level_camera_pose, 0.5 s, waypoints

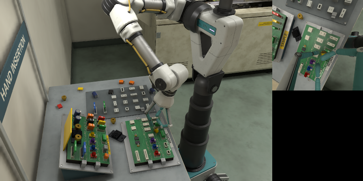R 67 816 800, -27 96 5, 96 27 5, 8, tips 0 0 200, 14 8 146, -13 8 146. Base. Camera 892, 0 61 79, 100 1 0
R517704450473596505596527505008t500500500i500500500m500500500 B500500500

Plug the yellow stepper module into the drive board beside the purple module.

R517704450473596505596527505000t500499500i485491509m514491509
